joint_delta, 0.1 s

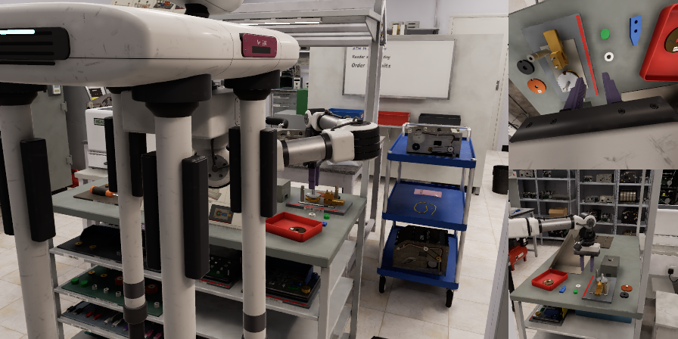R joints 62 97 -88 101 96 -90 130, 741 -105 101, 1 -1 -100, -100 2 -1, 33. Torso joints 655. Base. Camera -631 -476 514, 89 38 -25, 40 -92 1

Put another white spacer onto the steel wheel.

R551477476571474522517500 T502 B500500500
